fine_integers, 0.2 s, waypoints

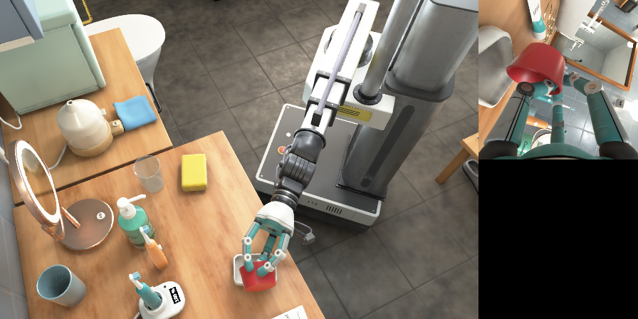R 100 824 98, 7 99 -8, 10 7 99, 6, tips 0 -6 145, 12 6 147, -12 6 147. Camera 53 1050 901, 19 -49 -85, -94 -34 0
10049,82425,9841,-1925,-22901,-21190,627,0,-647,14523,1191,642,14704,-1198,600,14716

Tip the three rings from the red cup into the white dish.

11069,82024,9442,-4173,-21731,-20009,0,0,379,13958,687,-71,14326,-726,-43,14408
